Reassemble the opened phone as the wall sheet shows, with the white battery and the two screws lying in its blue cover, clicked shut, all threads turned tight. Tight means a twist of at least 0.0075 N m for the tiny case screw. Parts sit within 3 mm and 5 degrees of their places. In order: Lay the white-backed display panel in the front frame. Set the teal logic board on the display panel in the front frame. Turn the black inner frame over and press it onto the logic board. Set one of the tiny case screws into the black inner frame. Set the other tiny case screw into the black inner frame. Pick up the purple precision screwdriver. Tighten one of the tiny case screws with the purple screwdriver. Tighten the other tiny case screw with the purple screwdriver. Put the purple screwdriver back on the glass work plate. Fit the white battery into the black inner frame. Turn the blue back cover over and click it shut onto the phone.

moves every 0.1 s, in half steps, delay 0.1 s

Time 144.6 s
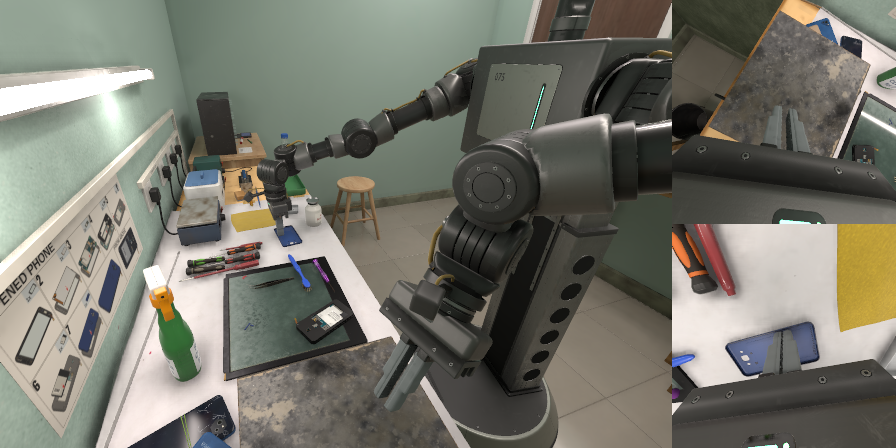C529 R454634476502600501466500594002e519559497 L514593308452582468444500583008e583508288

R509496502
R517494504
R528496511
R534500513
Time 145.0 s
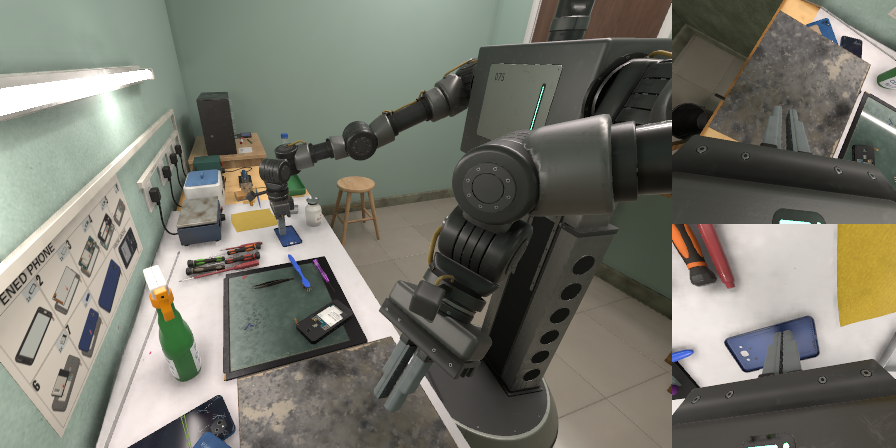C529 R457633477501600501466500594002e520561498 L514593308452582468444500583008e583508288

R526504509e515528507
R512504505e507514501
R503502500e501502498
Re500498497
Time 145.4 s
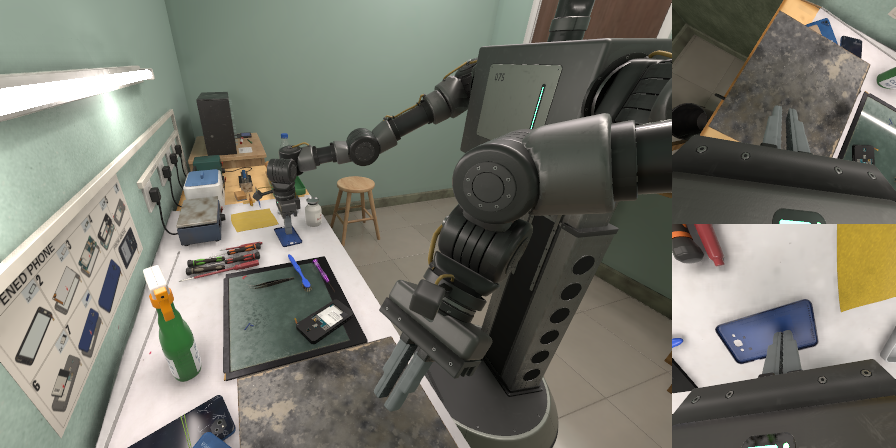C529 R461634479501600501466500594002e523566500 L514593308452582468444500583008e583508288

hold
hold
hold
R500500500500500500510
R500500500500500500508
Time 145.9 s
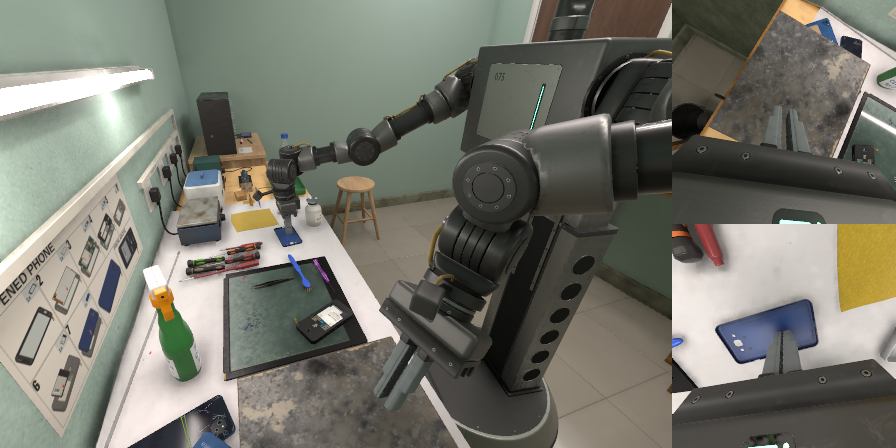C529 R461634478502600501466500594002e523566500 L514593308452582468444500583008e583508288

hold
hold
hold
hold
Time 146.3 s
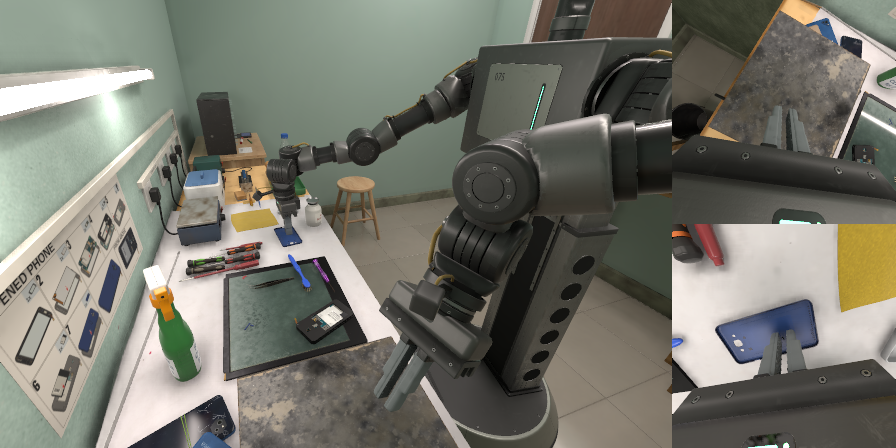C529 R461634478502600501466500594009e523566500 L514593308452582468444500583008e583508288

R500498500
R500496500
R500496500
hold
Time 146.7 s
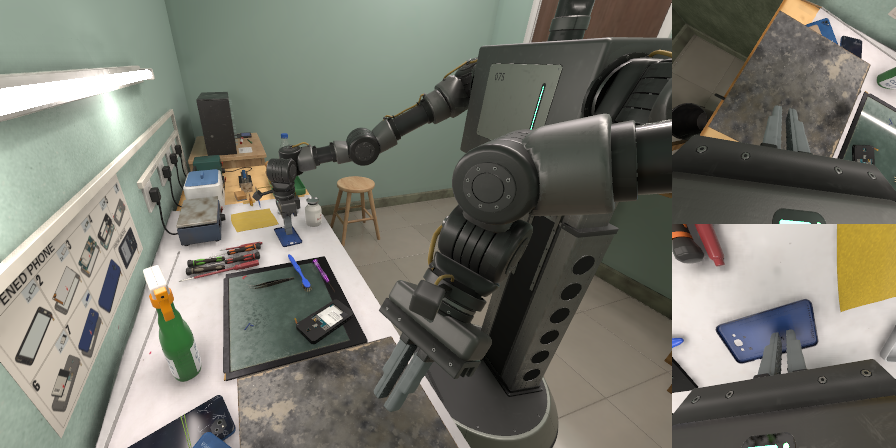C529 R461634478502600501466500594009e523566500 L514593308452582468444500583008e583508288

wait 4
R500494500
R502490501
R506492502500498500500
R511496502500496500491
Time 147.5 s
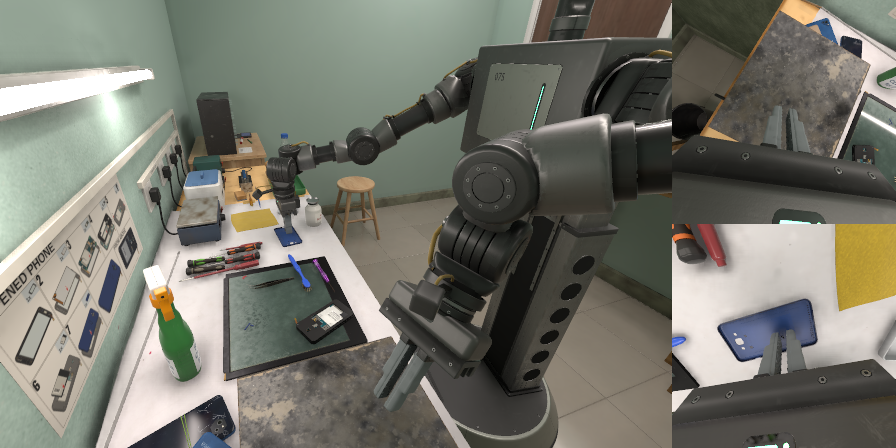C529 R461633478502600501466500594009e522566500 L514593308452582468444500583008e583508288

R513500503500494500500
R513500503500494500500e508514497
Re507512495
R504500501500498500509
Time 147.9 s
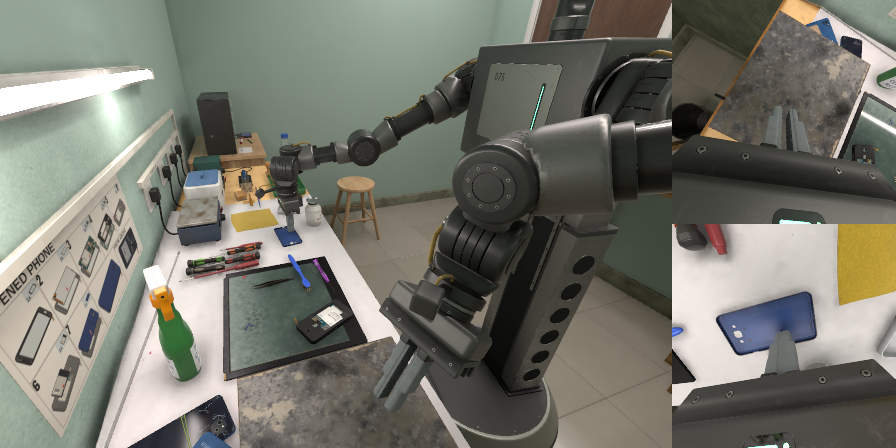C529 R463632479501600501463500593000e523568500 L514593308452582468444500583008e583508288

hold
hold
hold
hold
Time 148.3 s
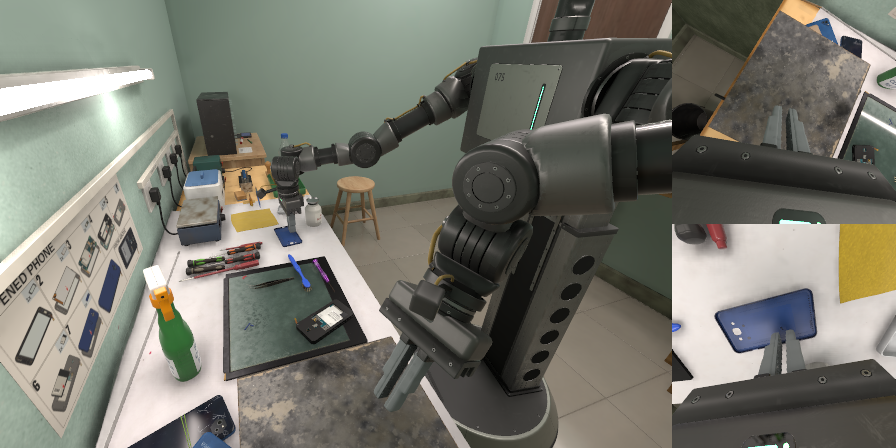C529 R464632479501600501462500592008e524568499 L514593308452582468444500583008e583508288

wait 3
R500504500
R501508498
R501510498
R500508500
hold
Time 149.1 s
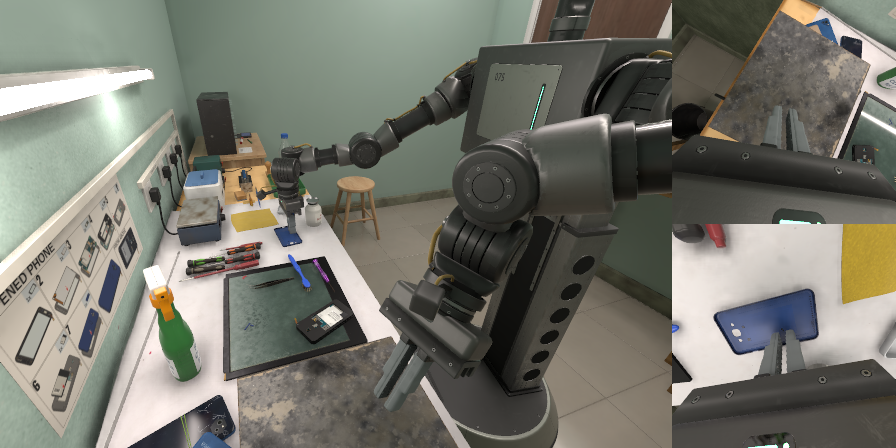C529 R464633479501600501462500592008e524569499 L514593308452582468444500583008e583508288

R502504501
hold
hold
hold
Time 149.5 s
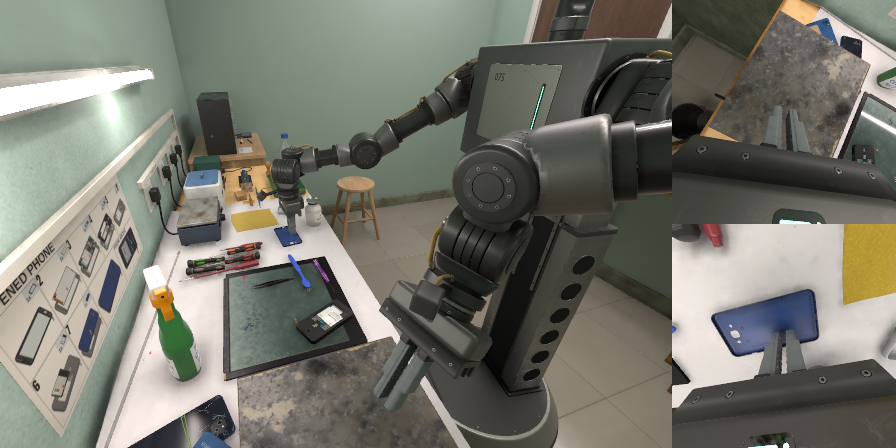C529 R464634479501600501462500592008e525569500 L514593308452582468444500583008e583508288

hold
hold
R500500500500500497497
hold
R500500500500500500500
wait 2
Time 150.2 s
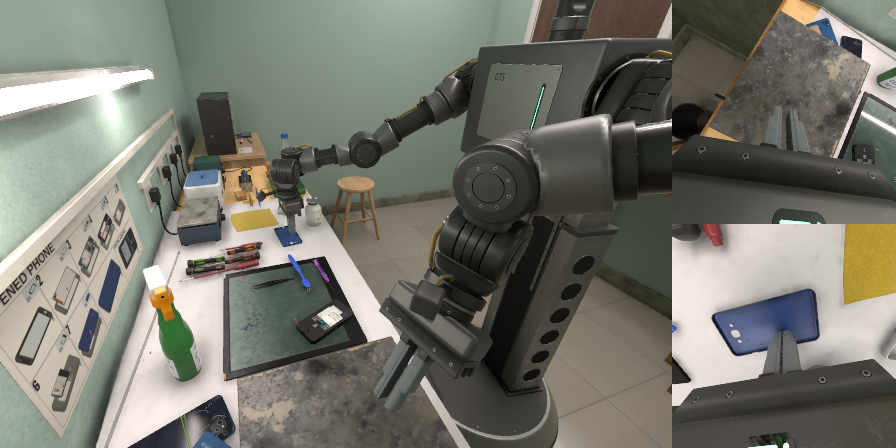C529 R464634479502600501462500592001e524569500 L514593308452582468444500583008e583508288

hold
R500490500
R498476499e499498489
R496454489497498503500e498496475
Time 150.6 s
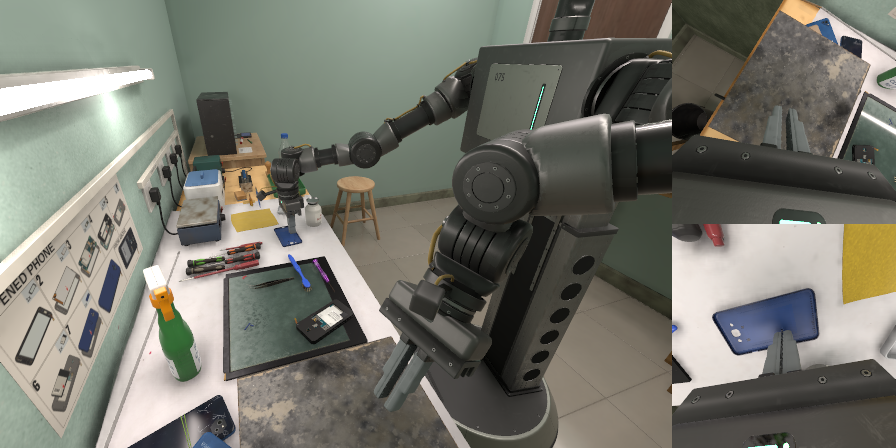C529 R464634479502600501462500592001e524569499 L514593308452582468444500583008e583508288

R491440471496494507500e506504450 L500498503
R481436436491486516500e519516429 L494488519508498497500
R477444404486480522500e529526424 L486478541517494493500
R475448386481474528500e533530431 L472466569526490488500
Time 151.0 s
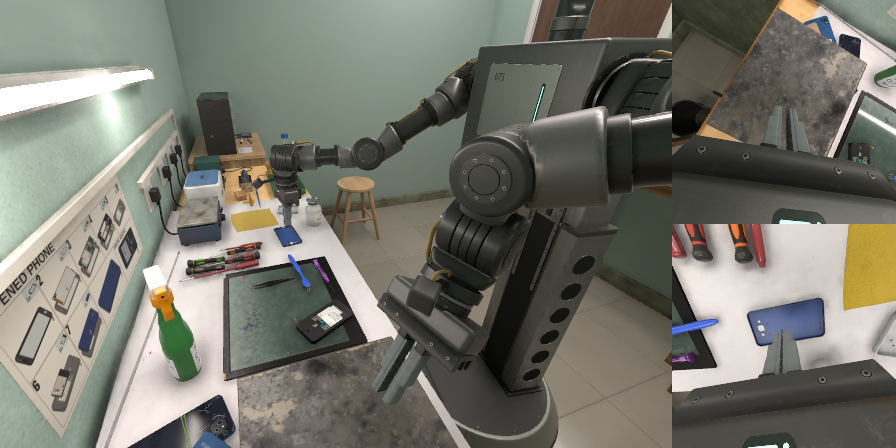C529 R461621470494600495456501590001e526570490 L513592311454584471444497582008e582508288

R476452381480472533500e534530445 L464460593534486485500
R480454377477470536500e531526461 L457462614540484482500
R488458376476470537500 L455474622544482480500
R501466374474468539500 L452488625547482480500
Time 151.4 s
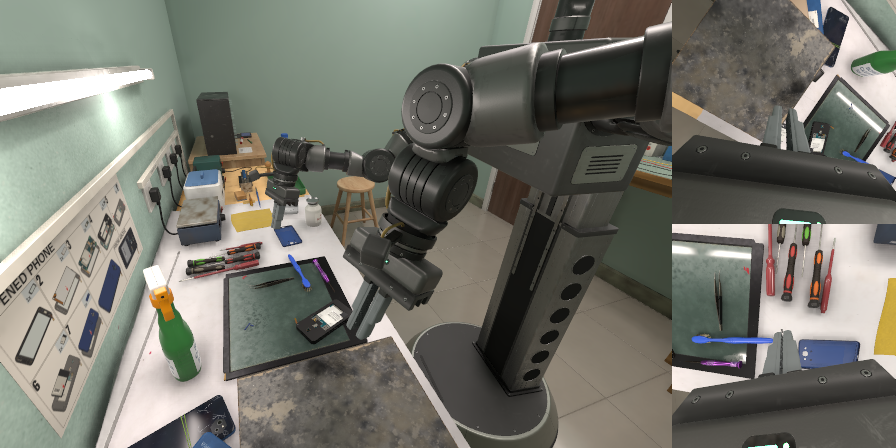C529 R456611445474594478438501578001e532575479 L506584331466593489434485574008e571501296

R510476376474466539500 L452502625548482481500
R521486381473464540500 L452516625548482481500
R532492387470464540500e534550543 L452528625547482480500e442540548
R546504395470464540500e534550559 L452542623545482481500e446552551
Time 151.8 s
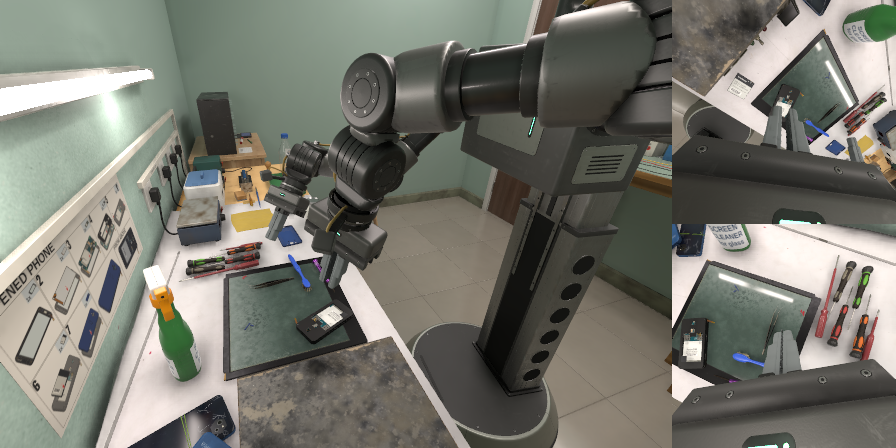C529 R459606420458578454422494562001e538582480 L496586357479596518422473557008e558503306

R555514402473464540500e532542567 L454552617544484483500
R565524413474466539500e530538569 L459562605540484484500
R568530427476470534500e524528563 L465564589535486488500
R566532446478474529500e519520554 L474562567522492493500
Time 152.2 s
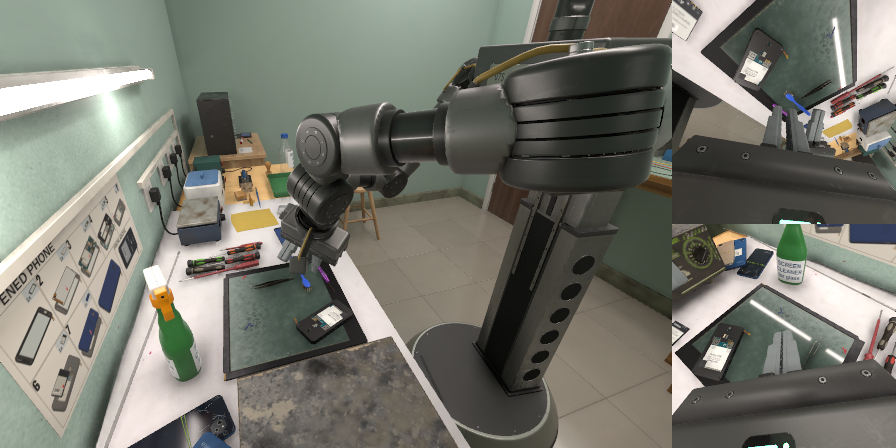C529 R470609400453555431412480544001e544591492 L487597380488589544413470538008e547516317

R557530459482478524500e514512542 L482556548511496496500
R541524474488486516500e506506526 L492544530
R526518485494490510500e503504515 L497530516502498501500
R514508493495494506500e498500511 L498516506
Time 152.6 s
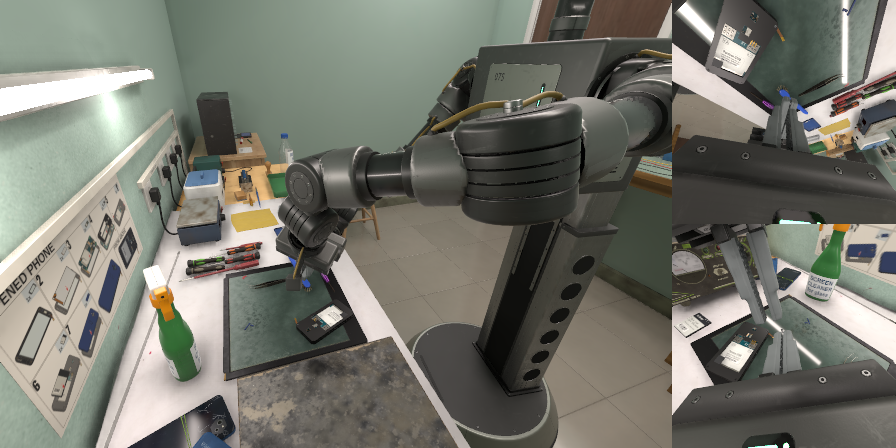C529 R481614392456540420411471534001e547594500 L484607390490586551411470533008e543526325

R507504495e495496509 L499506502
hold
L502500501
hold
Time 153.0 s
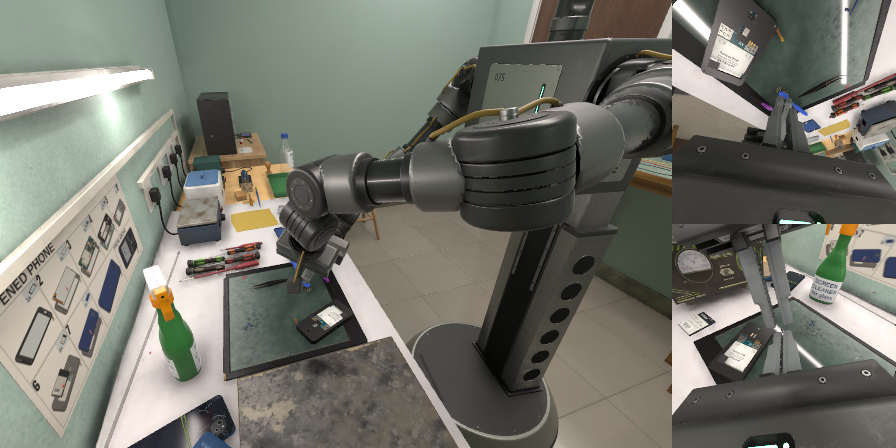C529 R482615391457538418411470533001e546593501 L483608390489585551411469533008e543528325

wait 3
R502500501
L500500500
hold
hold
L499506504
R500500500 L499510507
L501510508
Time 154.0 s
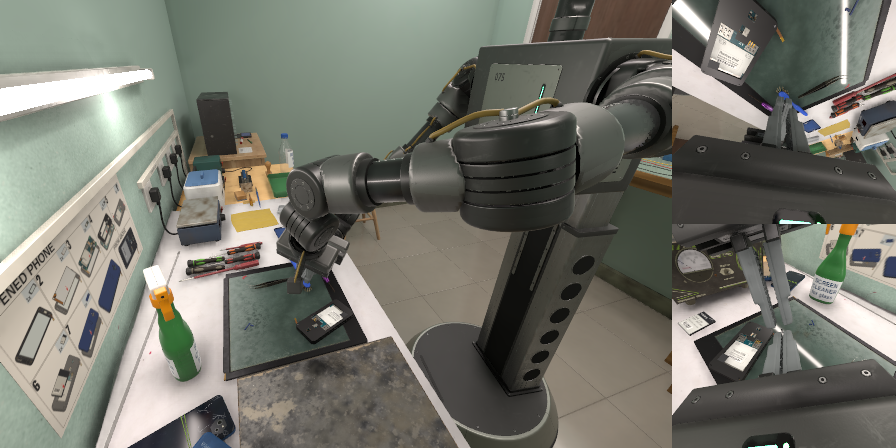C529 R482615391457538418411470533001e546593502 L483609391489585551411469533008e542528326

L500506506
L500504503
L499504502
hold
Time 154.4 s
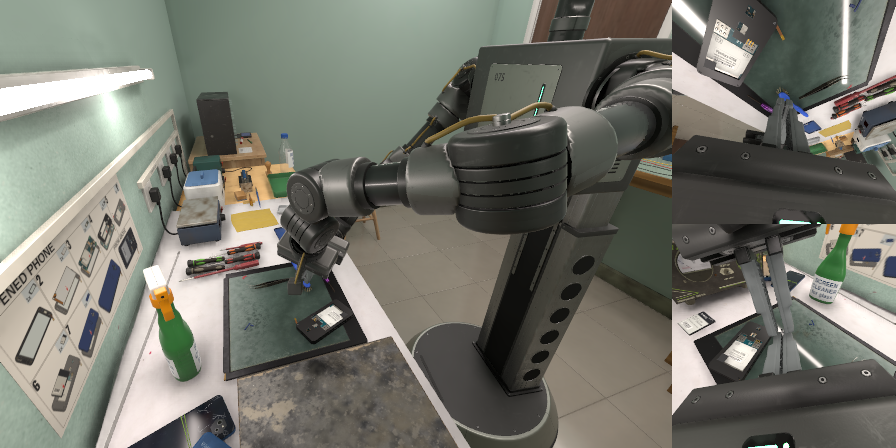C529 R482615391457538418411470533001e546593502 L483611392489585551411469533008e542530327

L502502501
R500500500
L500500500
hold
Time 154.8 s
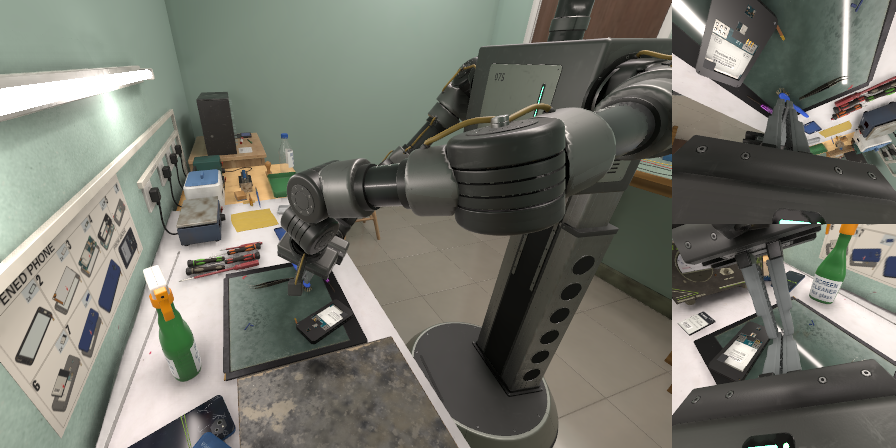C529 R482615391457538418411470533001e546593502 L483611392489585551411469533008e542530327

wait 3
L501498498
hold
L500500500
hold
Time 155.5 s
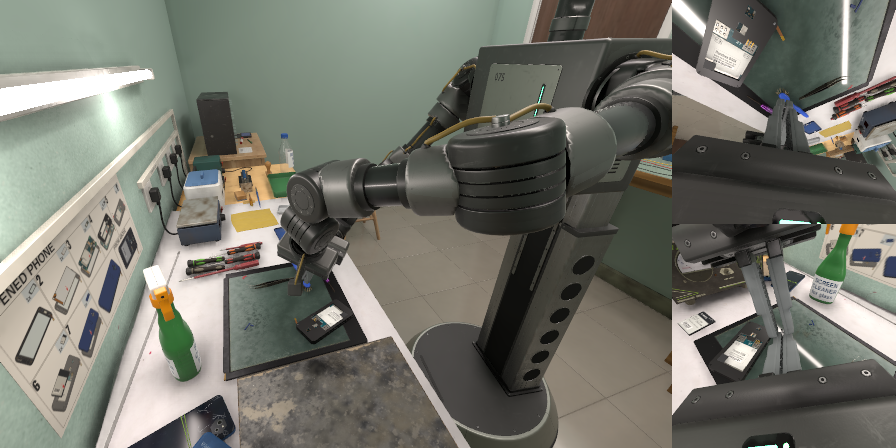C529 R482615391457538418411470533001e546593502 L483611392489585551411469533008e542530327

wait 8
L500502500
hold
hold
hold
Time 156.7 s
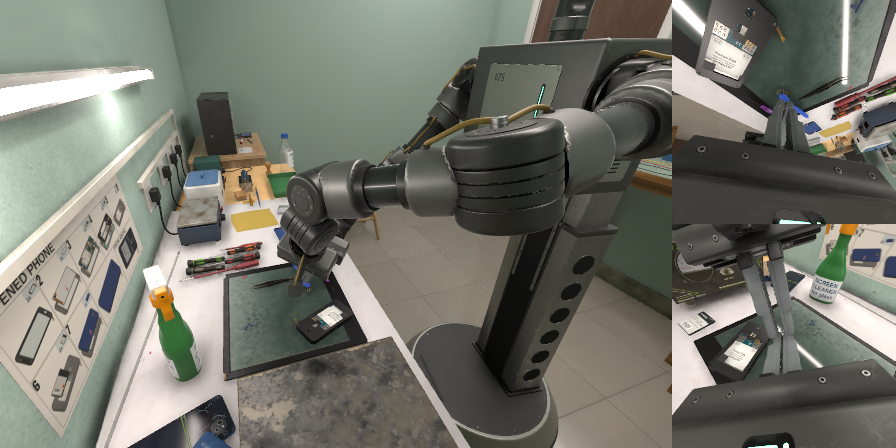C529 R482615391457538418411470533001e546593502 L483611392489585551411469533008e542530327

hold
L500498500498500499497
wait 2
L500500500
hold
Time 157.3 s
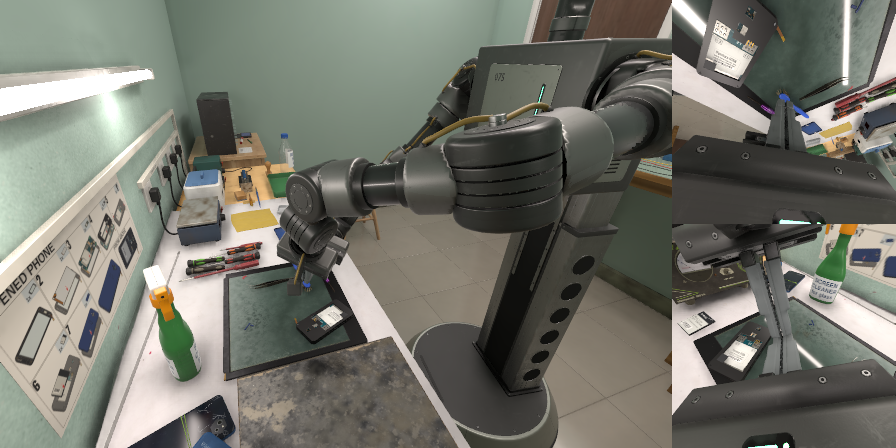C529 R482615391457538418411470533001e546593502 L483611392490586550411470533002e542530327

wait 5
R500500500500500500508
hold
hold
hold
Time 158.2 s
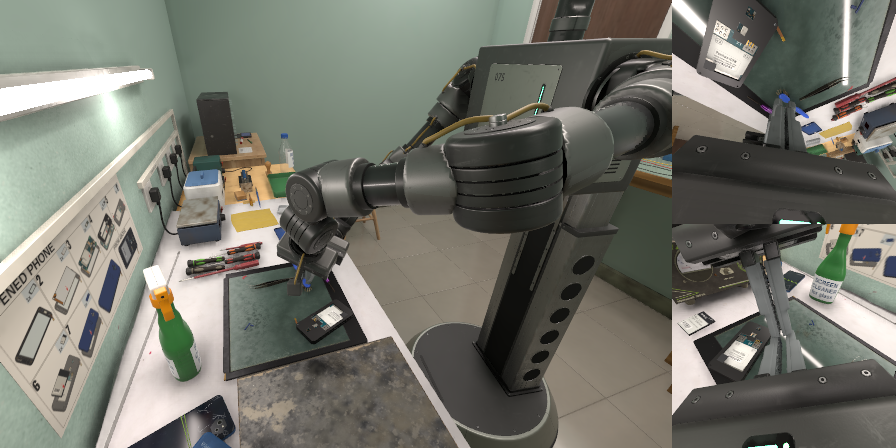C529 R482615391457538418411470533008e546593501 L483611392490586550411470533002e542530327

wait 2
R503506521501500498500e495494524 L511496494497500497500
R508512546505500497500e488488550 L527496487491496495500
R513506580512500489500 L554514483481490489500
R517492602518500479500 L580538487472484481500
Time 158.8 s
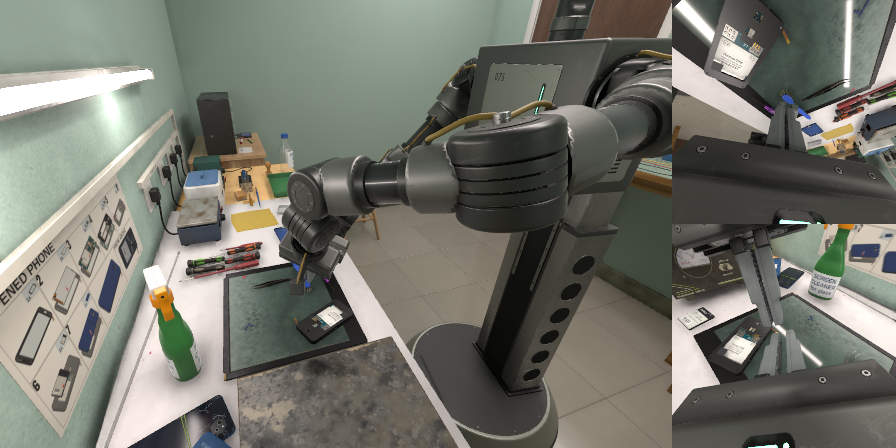C529 R482616396457540419410470533008e545592507 L486611390490587548410472533002e542529326

R519484622524500473500 L594550486467482477500
R521482629525500471500 L591550486469484478500
R522482630526500473500 L573548489473486482500
R522482630526502473500 L552544492479490487500
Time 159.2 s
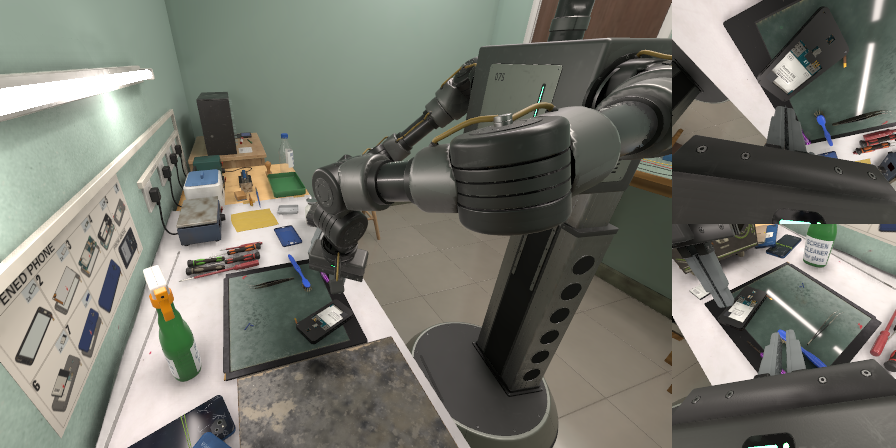C529 R487614419465557426406481529008e541584525 L503620388499596528404491526002e542530326

R520482623525502474500 L527536497
R518482616522500474500 L510526498
R517486597520500477500 L501516498
R514488576516500482500 L500508500
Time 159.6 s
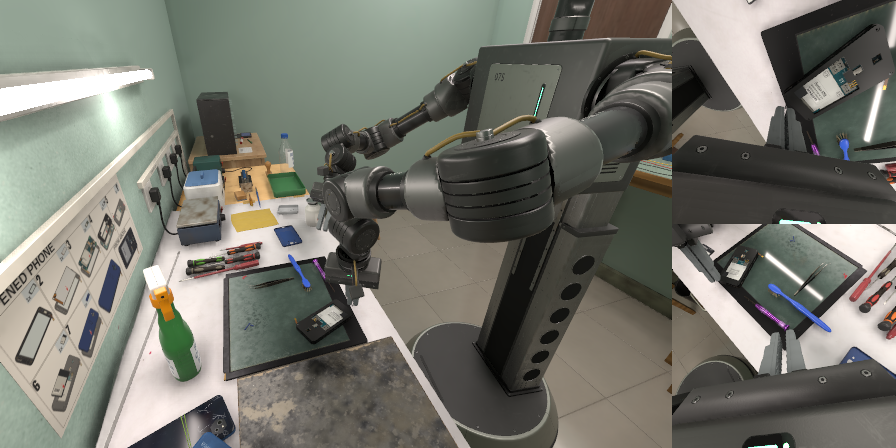C529 R491610444476574438404493528008e536571540 L510627387503598519402499522002e541534329

R511492552512500486500e488458526
R505494534508500491500e489464519
R503498515
hold
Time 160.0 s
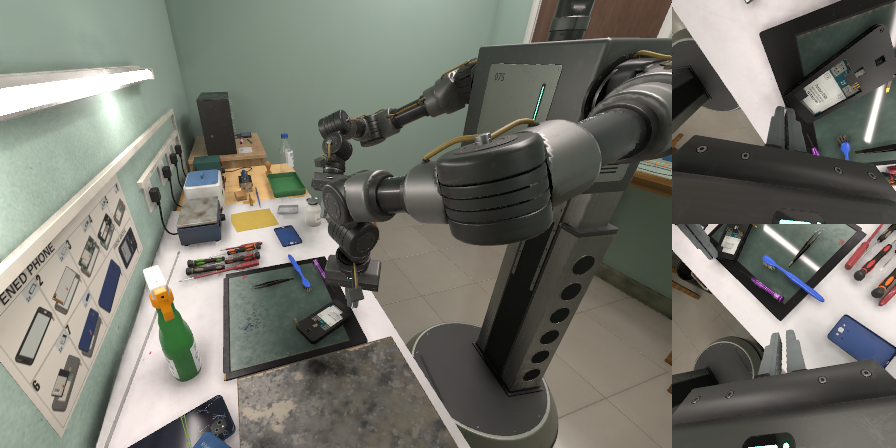C529 R493608456483581444404500528008e534563546 L510628387503598519402499522002e541535329

R502500501
hold
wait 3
L500502494504500501500
L499502492507500501500
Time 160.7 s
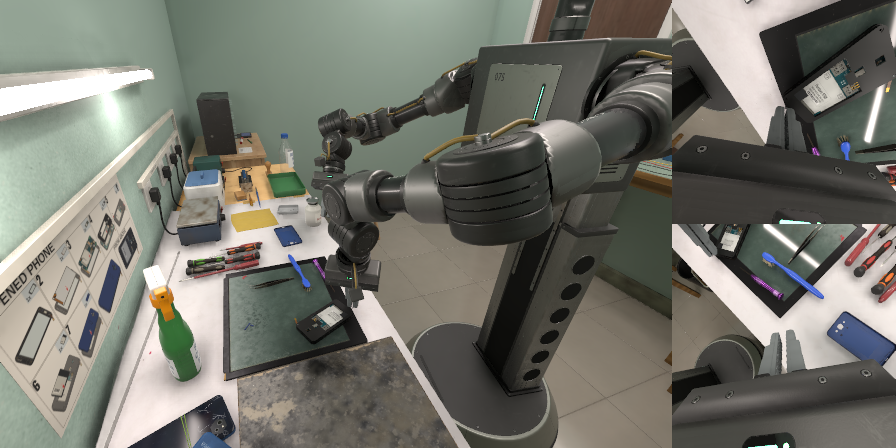C529 R493608457484582445404500528008e534562547 L510628387503598519402499522002e541535329

L499502492509498502500
L500502494
L500504494
R500500500 L500504500502500501500
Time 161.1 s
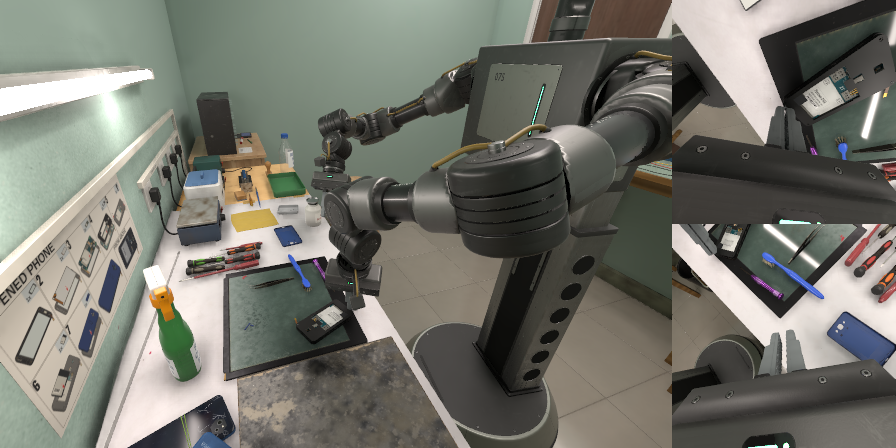C529 R493608457484582445404500528008e534562547 L510629385502597524402497521002e544536326

hold
L500502500
Le497494503
hold
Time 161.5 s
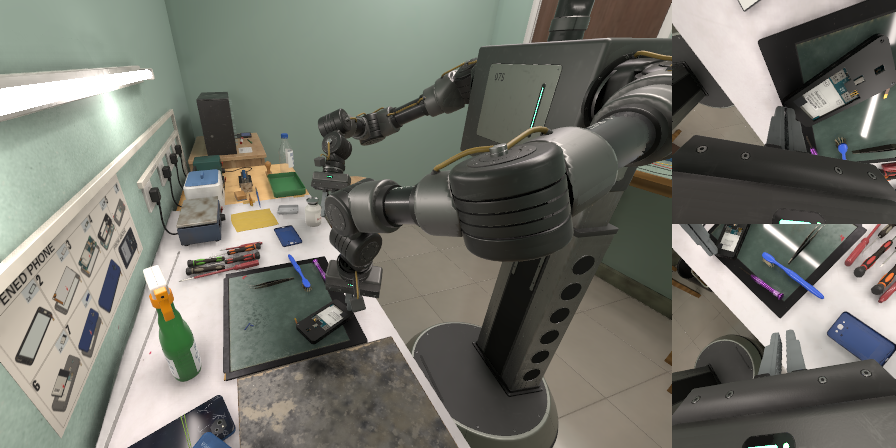C529 R493608457484582445404500528008e534562547 L510630385501597524402496521002e544536325

hold
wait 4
L500502500
L500504500
hold
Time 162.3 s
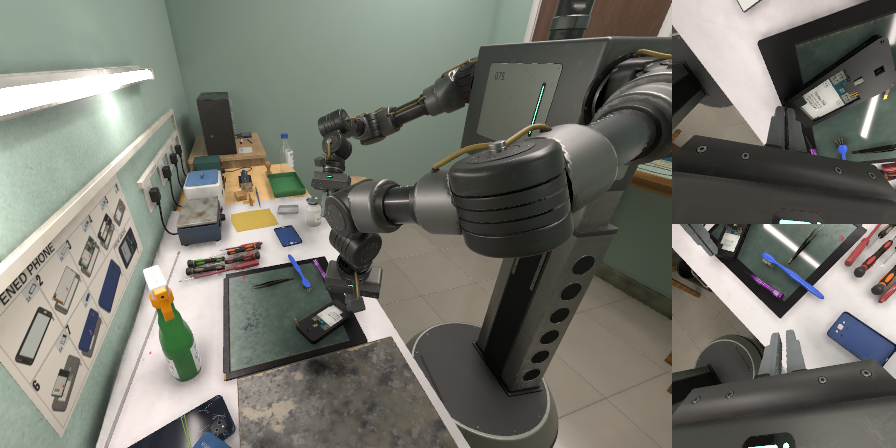C529 R493608457484582445404500528008e534562547 L510630385501597524402496521002e544535326

hold
hold
L500500500
L501498498
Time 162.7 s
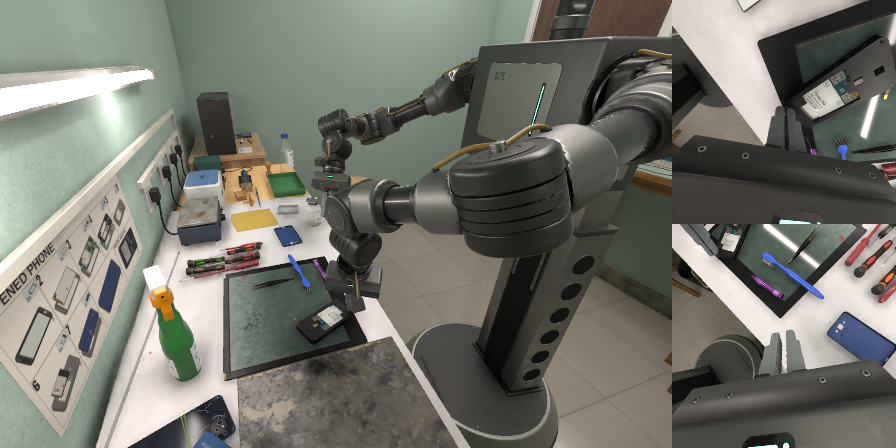C529 R493608457484582445404500528008e534562547 L510630385501597524402496521002e544535326

hold
hold
L500500500
L500502500
hold
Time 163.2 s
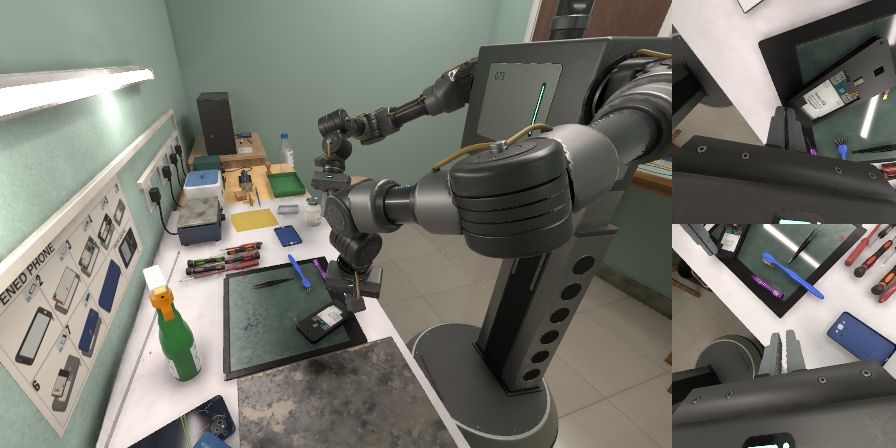C529 R493608457484582445404500528008e534562547 L510630385501597524402496521002e544535325

L500502500
hold
hold
L500500500
L500498500
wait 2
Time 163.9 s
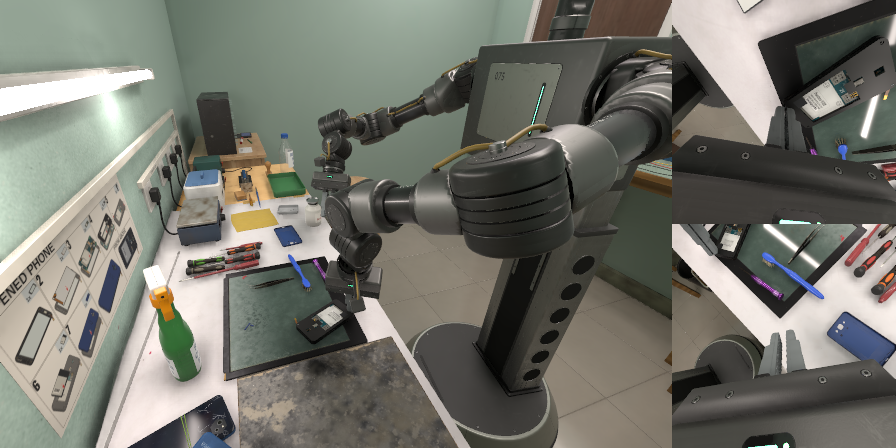C529 R493608457484582445404500528008e534562547 L510630385502597524402496521002e544535325

L500500500
L500502500
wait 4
L500500500500500500507
hold
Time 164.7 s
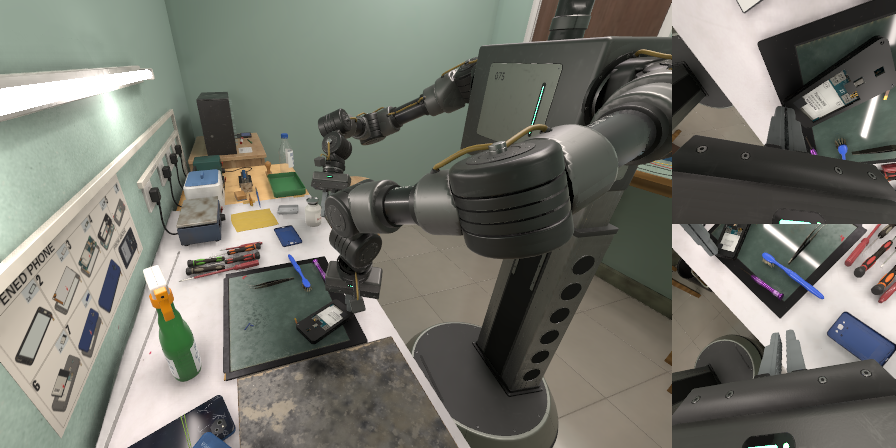C529 R493608457484582445404500528008e534562547 L510630385501597524402496521002e544536325

hold
hold
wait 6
R500504482500490500517 L500488500
R498510459500478500500e473492466 L501474498
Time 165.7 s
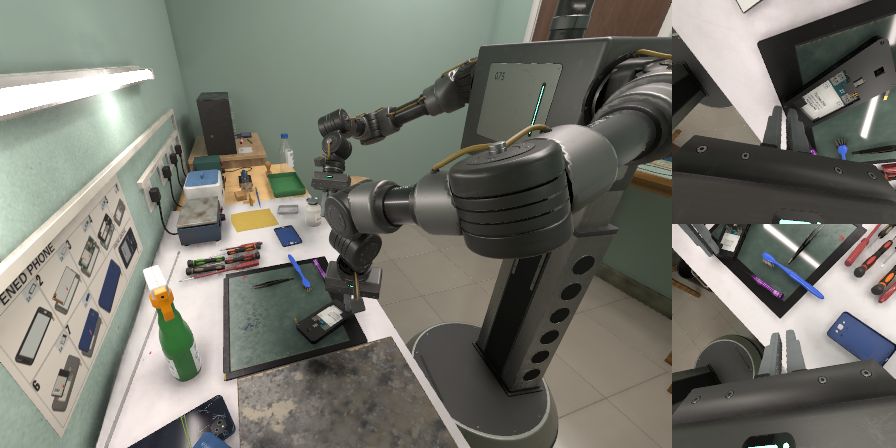C529 R493608457484582445404500528008e534562547 L510630385502597524402496521008e544536325

R495518432500464500500e458484442 L501452490497504500500
R494524415500456500500 L501434477495506503500
R494526403500448500500 L501414462489510506500
R497528400500446500500 L505402446485514508500
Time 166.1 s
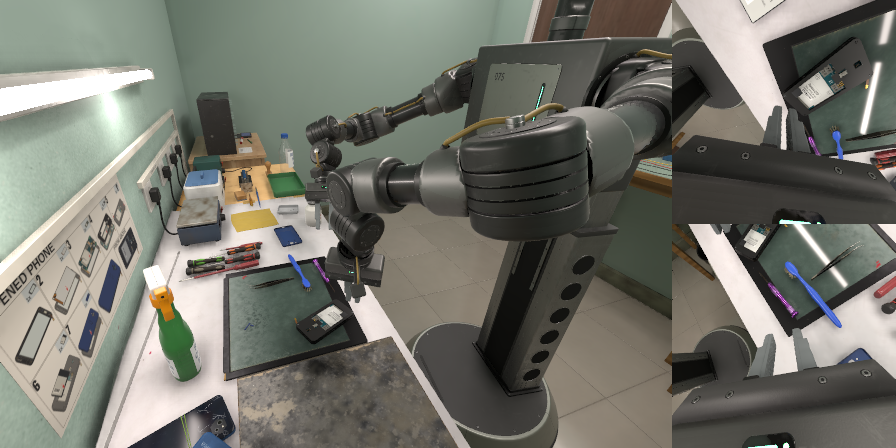C529 R492613442500582442400501501025e527560535 L510619382500598522403495524008e544529323

R496526404499448502500e451462376 L505396433482518511500e520412467
R497526415499454502500e459450382 L506398429481518510500e525412468
R497528436499466502500e472458401 L507400422478520513500e531400474
R498532459502480501500 L507408416475522513500e537396476
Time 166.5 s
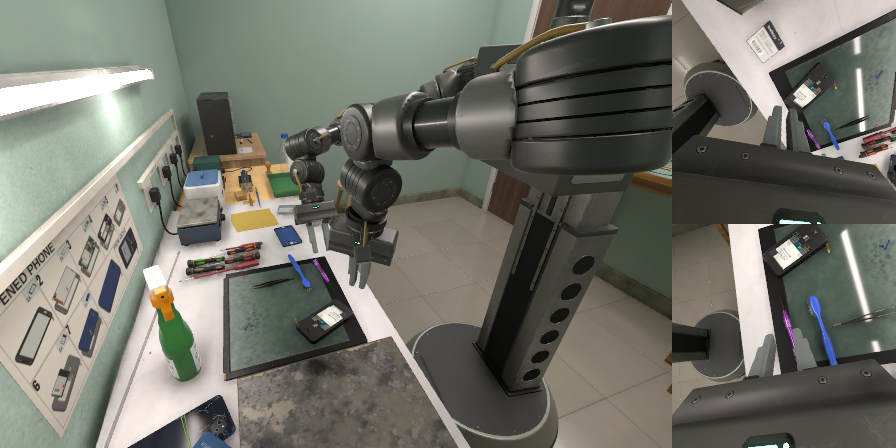C529 R492618425519581445405500468025e517553510 L511600370495599511407492534008e548512316

R500528479 L506416407474524515500e545400476
R504520490 L506426399471528518500e553420469
R503512497 L506446389467530519500e557452459
R501508498500500500500 L507466379465532520500e559476453
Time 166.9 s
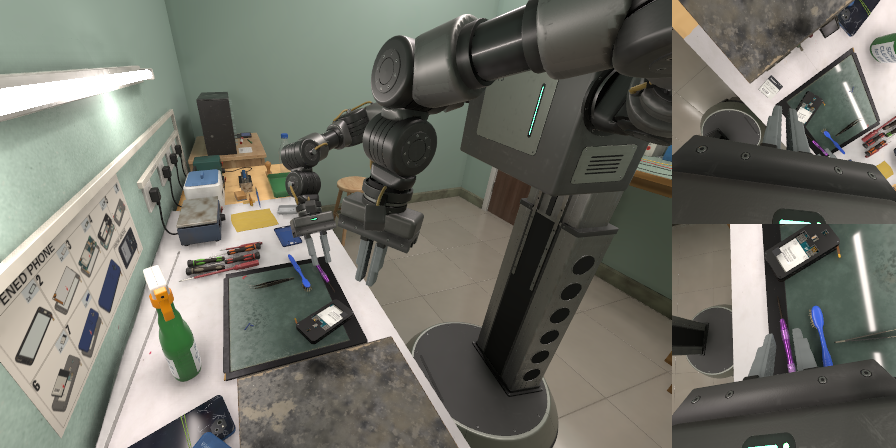C529 R492624419523582447408500460025e516551499 L512581348482598492417489555008e558493310

L508496375465532520500
L507522382466530521500
L507542397470528519500
L504554413476524516500
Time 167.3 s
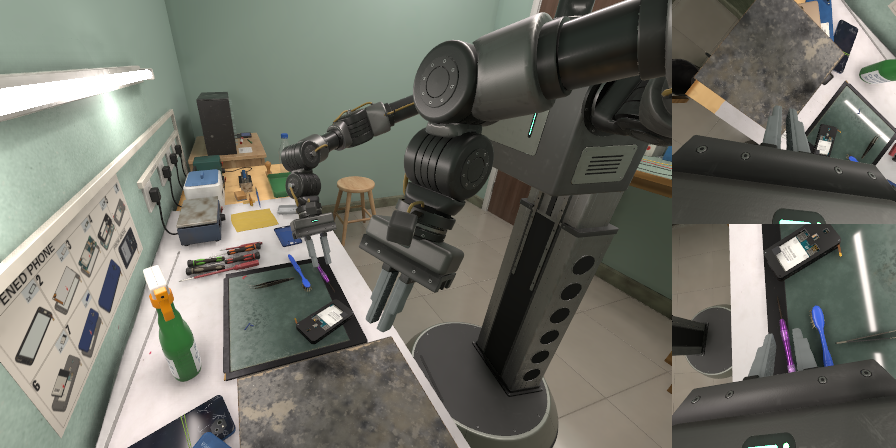C529 R492624418523582447408500460025e516552498 L513581323464590475433494574008e571493299

L504552435481518513500
L502544452485512508500
L502532467489508506500
L501520480493506505500e523534483
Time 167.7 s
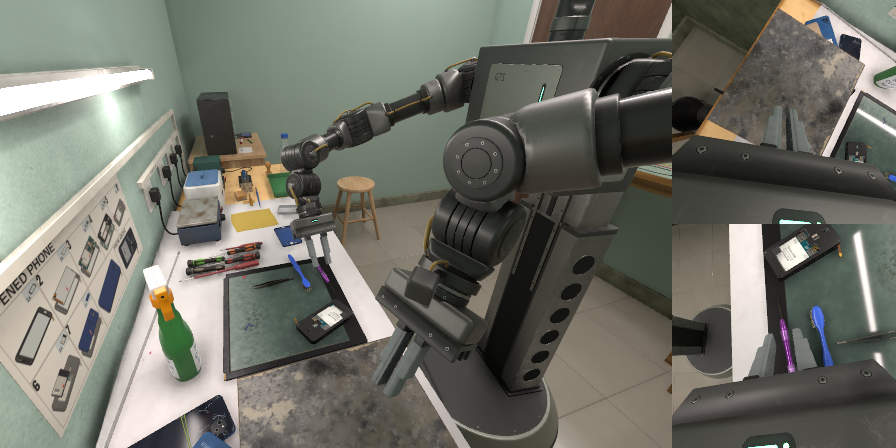C529 R492624418523582447408500460025e516552499 L514591310455583469443500582008e579503290

L499508492
L501502496
L500500500
hold
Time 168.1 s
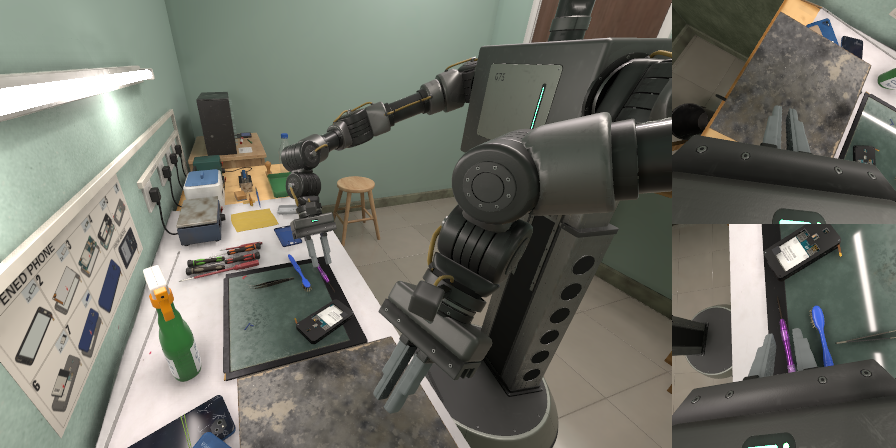C529 R492624418523582447408500460025e516552499 L514593308453582468444500583008e582508288

hold
hold
R506512490
R510524479
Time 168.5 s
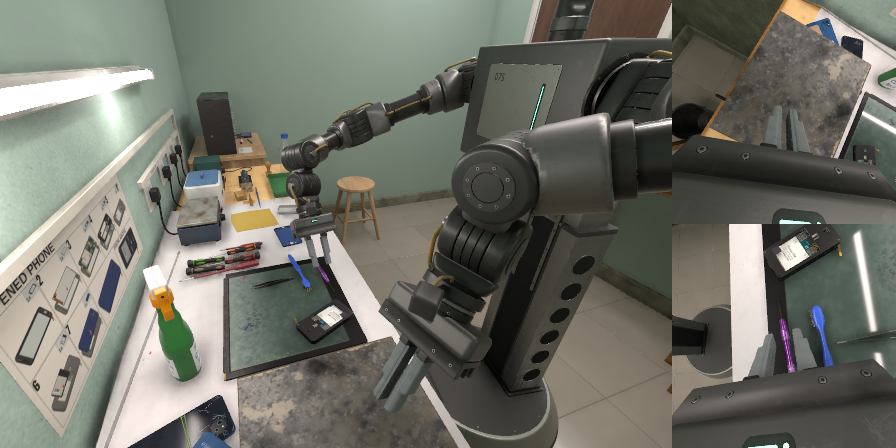C529 R492624418523582447408500460025e516552499 L514593308453582468444500583008e582508288

R511528478
R507522482
R506518487
R504514493
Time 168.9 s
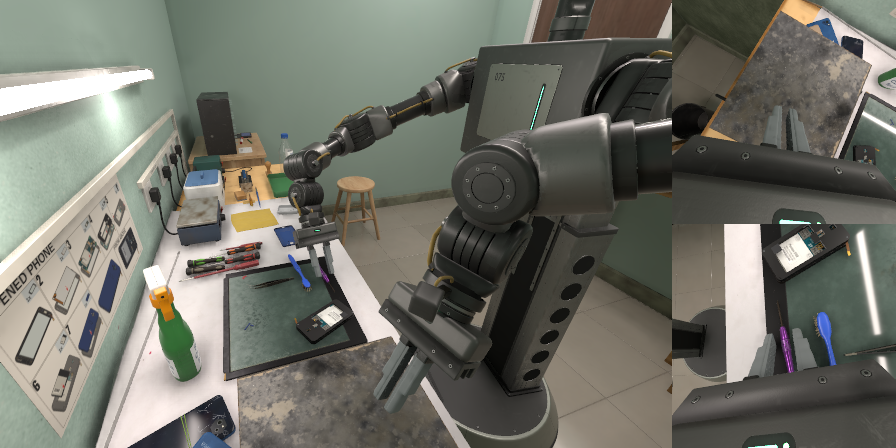C529 R494630414523582447409500460025e517554494 L514593308453582468444500583008e582508288

R503510497
R501506498
hold
hold
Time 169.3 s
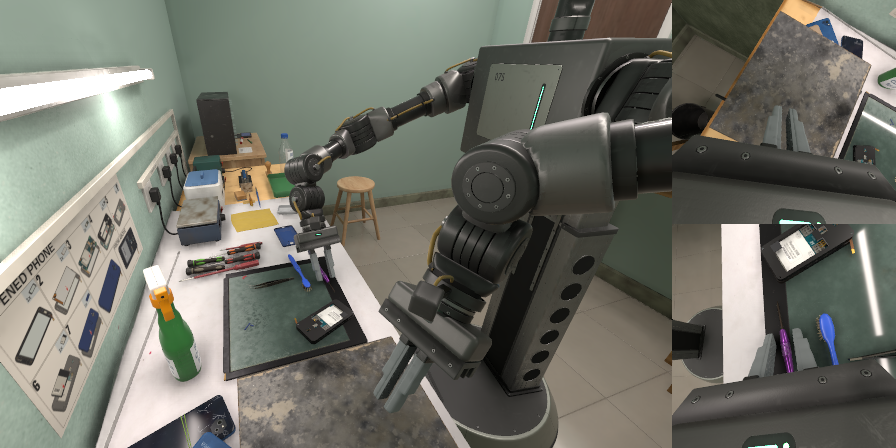C529 R494632413523582447408500460025e518555493 L514593308453582468444500583008e582508288

R500500500500500500494
hold
R500500500500500500494
R500500500500500500494
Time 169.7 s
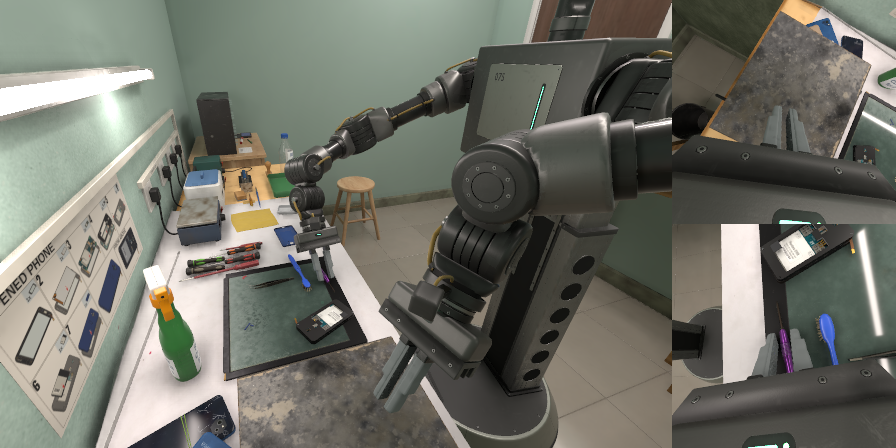C529 R494632413523582447408500460017e518555493 L514593308453582468444500583008e582508288

R502500501500500500494
R502500501500500500496
R500500500500500500497
hold
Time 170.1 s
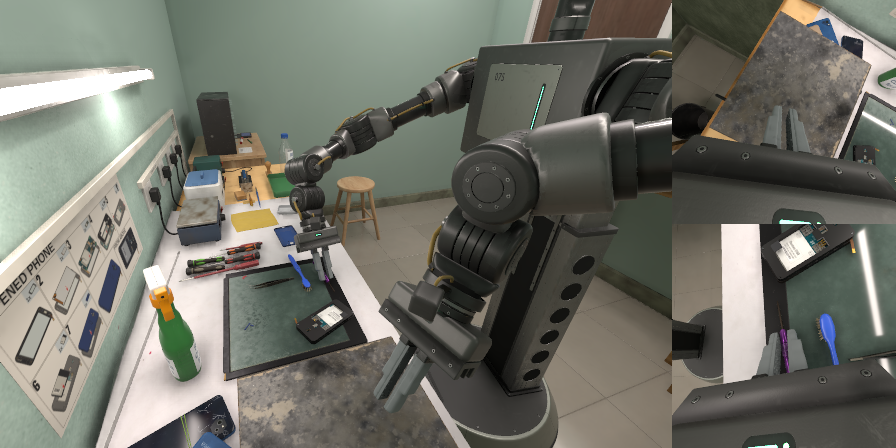C529 R494632413523582447408500460012e518556493 L514593308453582468444500583008e582508288

R500500500500500500497
R500500500500500500497
R500500500500500500497
R500500500500500500497
R500500500500500500497
R502496501500500500497
R502476501500500500497
